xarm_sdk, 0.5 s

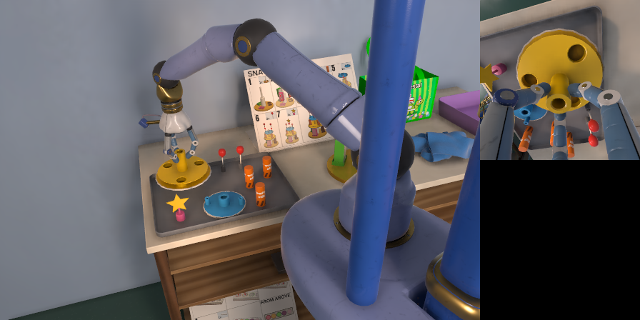R 623 207 129, 0 0 -100, 53 -85 0, 27, tips 0 -23 146, 18 10 146, -17 10 146. Base. Camera -363 517 711, 76 -39 -52, -50 -86 -7
arm.set_servo_cartesian([622.9, 207.0, 128.9, -179.9, -0.1, 32.0])
arm.set_gripper_position(159)
arm.move_thumb(0.0, -23.1, 146.1)
arm.move_index(17.6, 10.5, 145.8)
arm.move_middle(-17.4, 10.2, 146.0)
base.move(0.0, 0.0, 0.0)

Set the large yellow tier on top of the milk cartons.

arm.set_servo_cartesian([588.8, 138.5, 247.6, -179.9, 0.0, 19.5])
arm.set_gripper_position(67)
arm.move_thumb(0.0, -8.6, 139.7)
arm.move_index(0.6, 0.3, 136.7)
arm.move_middle(0.2, -0.8, 136.4)
base.move(0.2, 0.1, 0.0)
